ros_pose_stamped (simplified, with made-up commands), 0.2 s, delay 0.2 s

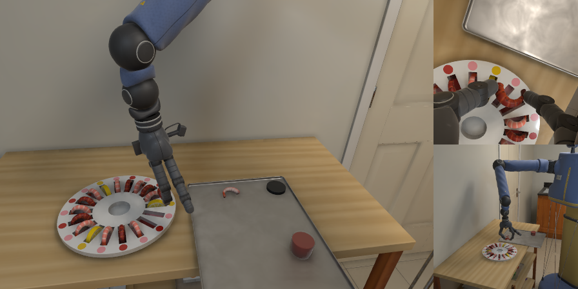R 717 -106 91, -13 -8 -99, -81 58 7, 82, tips 0 -23 177, 15 124 157, -15 38 180. Base. Camera 343 381 567, 37 -79 -49, -89 -45 3
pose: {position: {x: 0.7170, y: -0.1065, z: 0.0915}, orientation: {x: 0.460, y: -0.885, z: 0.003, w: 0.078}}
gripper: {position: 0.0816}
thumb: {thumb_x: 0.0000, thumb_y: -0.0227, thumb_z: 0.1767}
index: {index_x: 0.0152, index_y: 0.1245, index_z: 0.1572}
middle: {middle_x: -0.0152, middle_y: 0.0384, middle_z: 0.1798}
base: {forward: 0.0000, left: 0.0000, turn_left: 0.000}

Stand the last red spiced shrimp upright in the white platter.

pose: {position: {x: 0.7393, y: -0.0647, z: 0.0728}, orientation: {x: 0.714, y: -0.691, z: -0.076, w: -0.085}}
gripper: {position: 0.0671}
thumb: {thumb_x: 0.0000, thumb_y: -0.0169, thumb_z: 0.1748}
index: {index_x: 0.0152, index_y: 0.1268, index_z: 0.1556}
middle: {middle_x: -0.0152, middle_y: 0.0290, middle_z: 0.1775}
base: {forward: 0.0001, left: 0.0002, turn_left: 0.001}
